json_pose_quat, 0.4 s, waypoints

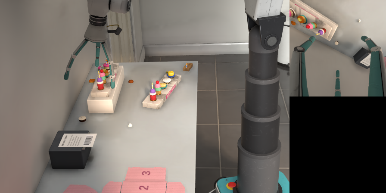R 595 -133 192, 22 -5 -97, 26 97 0, 175, tips 0 -93 201, 83 48 200, -83 48 200. Base. Camera 589 1445 964, -10 -87 -49, -99 15 -8
{"arm": {"position": [0.595, -0.133, 0.192], "rotation": [0.111, 0.130, 0.985, -0.013], "gripper": 0.175, "thumb": [0.000, -0.093, 0.201], "index": [0.083, 0.048, 0.200], "middle": [-0.083, 0.048, 0.200]}, "base": [0.000, 0.000, 0.000]}

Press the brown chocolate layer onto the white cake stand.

{"arm": {"position": [0.595, -0.133, 0.193], "gripper": 0.157, "thumb": [0.000, -0.084, 0.199], "index": [0.073, 0.042, 0.200], "middle": [-0.073, 0.042, 0.200]}}
